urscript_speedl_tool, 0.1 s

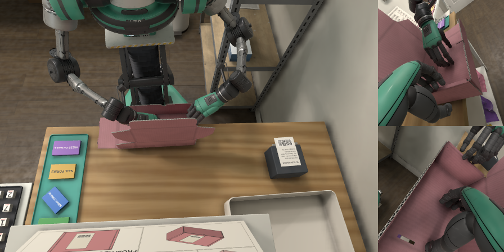R -110 899 411, 1 100 -1, 100 -1 6, 82, tips 14 -1 124, 22 96 126, 3 96 125, -13 96 122, -27 96 107. L 80 835 445, -14 99 -9, 92 17 36, 37, tips 15 -21 124, 21 -73 125, 4 -72 121, -12 -74 122, -27 -76 109. Base. Camera 1696, 5 90 43, 100 -5 0

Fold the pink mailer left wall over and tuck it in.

speedl(in_tool([0.000, 0.000, 0.000, 0.00, 0.00, 0.00]), a=5) # right
rq_move(33) # right
set_thumb([0.000, 0.000, 0.000]) # right
set_index([0.000, 0.000, 0.000]) # right
set_middle([0.013, 0.004, -0.009]) # right
set_ring([0.000, 0.000, 0.000]) # right
set_little([0.000, 0.000, 0.000]) # right
speedl(in_tool([0.000, 0.000, 0.000, 0.00, 0.00, 0.00]), a=5) # left
rq_move(155) # left
set_thumb([0.000, 0.000, 0.000]) # left
set_index([0.000, 0.000, 0.000]) # left
set_middle([0.000, 0.000, 0.000]) # left
set_ring([0.000, 0.000, 0.000]) # left
set_little([0.000, 0.000, 0.000]) # left
set_base([0.000, 0.000, 0.00])
